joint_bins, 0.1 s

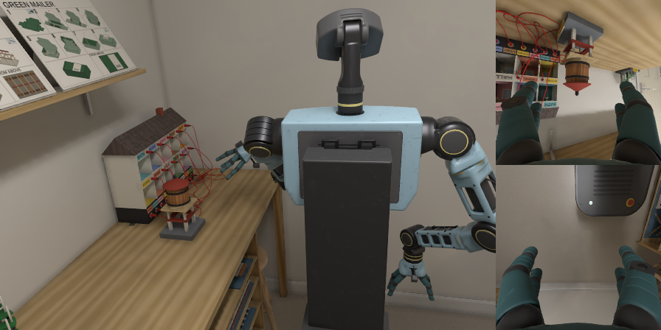R joints -7 32 -44 91 20 -64 -48, 265 -200 728, 0 0 -100, 0 100 0, 112, tips 19 -66 131, 19 66 131, -19 66 131, -19 -66 131. L joints 41 -9 33 72 -89 -96 -12, 452 509 1095, -40 77 -49, -89 -46 -1, 112, tips 19 67 131, 19 -66 131, -19 -66 131, -19 66 131. Torso joints 861. Base. Camera -945 -39 1681, 89 28 -36, 27 -96 -8

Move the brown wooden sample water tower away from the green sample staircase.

128 128 128 128 128 128 128 255 128 128 128 128 128 128 128 128 128 128 128 128 128 128 128 128 128 128 128 255 128 128 128 128 128 128 128 128 128 128 128 128 128 128 128 128
